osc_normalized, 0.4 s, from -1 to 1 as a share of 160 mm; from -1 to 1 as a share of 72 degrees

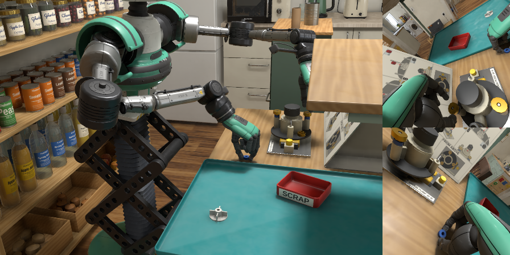R 457 -185 15, 1 -1 -100, 100 5 1, 4, tips 15 32 124, 16 59 125, 7 44 67, -10 42 60, -22 40 54. L 607 10 115, 1 0 -100, -48 88 0, 18, tips 15 -23 124, 15 -70 125, 6 -44 75, -10 -40 66, -21 -39 59. Base. Camera 685 -1207 558, -33 86 -39, 94 34 -5

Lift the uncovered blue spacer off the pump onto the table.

[-0.004, -0.001, 0.003, 0.001, 0.001, -0.007, 0.95, -0.007, -0.044, 0.011, -0.005, 0.035, 0.009, 0.000, 0.000, 0.006, 0.001, 0.001, 0.009, -0.002, 0.006, 0.003, 0.117, -0.029, -0.039, 0.006, 0.003, -0.001, 0.81, 0.002, -0.055, -0.003, 0.007, 0.045, -0.006, 0.001, 0.000, -0.013, 0.001, 0.002, -0.016, -0.002, -0.007, -0.006, 0.000, 0.000, 0.000]
